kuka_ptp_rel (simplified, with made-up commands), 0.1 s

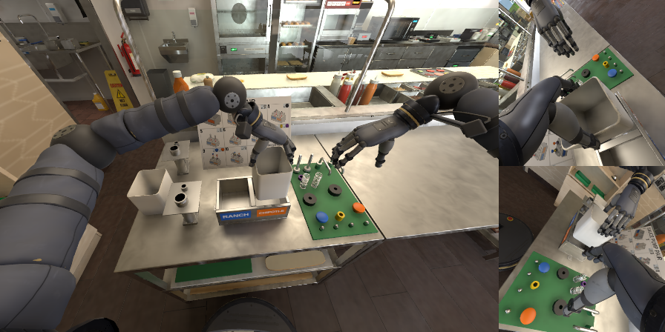R joints 86 63 -70 92 122 -89 -60, 487 -285 234, 0 0 -100, -5 100 0, 96, tips 15 -12 123, 21 106 124, 4 106 125, -13 107 122, -28 104 102. L joints 90 25 -77 97 96 -66 -8, 492 -40 224, 0 -1 -100, -18 98 -1, 96, tips 15 11 123, 21 -105 124, 4 -102 125, -12 -102 122, -28 -107 100. Torso joints 648. Base. Camera 132 4 562, 71 4 -71, 6 -100 0

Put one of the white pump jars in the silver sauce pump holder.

L: PTP_REL {A1 -0.59, A2 0.04, A3 -0.24, A4 0.12, A5 -0.52, A6 0.42, A7 -0.08}
L: GRIP(84.5)
